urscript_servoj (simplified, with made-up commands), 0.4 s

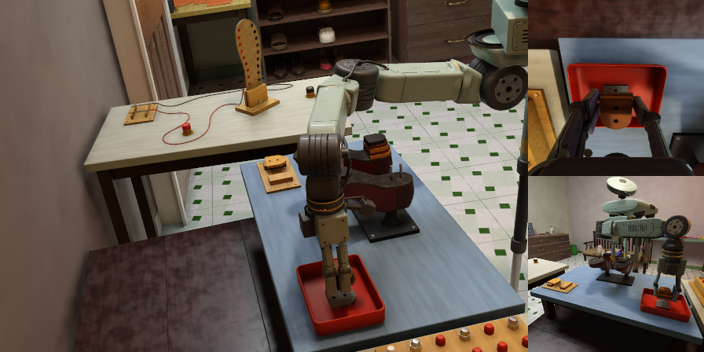R joints -21 102 -92 68 -77 92 -110, 582 517 68, 0 0 -100, 33 -94 0, 54. Torso joints 517. Base. Camera 474 1364 757, 21 -85 -48, -98 -16 -13
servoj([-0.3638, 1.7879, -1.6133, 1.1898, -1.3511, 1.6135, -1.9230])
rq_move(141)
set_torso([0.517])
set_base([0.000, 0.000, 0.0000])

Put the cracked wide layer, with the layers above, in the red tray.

servoj([-0.3608, 1.7479, -1.6386, 1.2064, -1.3784, 1.5723, -1.9152])
rq_move(161)
set_base([0.000, 0.000, -0.0001])
